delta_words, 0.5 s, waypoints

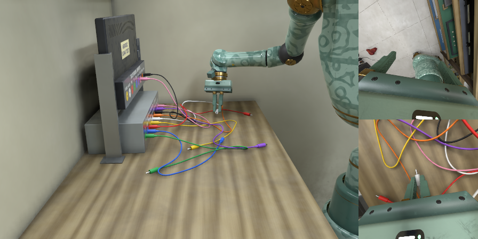R 139 417 1410, -11 93 -35, -96 -1 27, 11. L 504 345 510, 0 100 0, -77 0 64, 110. Base. Camera 1230, -1 31 95, 100 5 0

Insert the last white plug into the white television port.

R left 8 up 88 near 75 tipnear 1 cw 36 tipleft 1 close 11 L right 1 near 1 B500500500
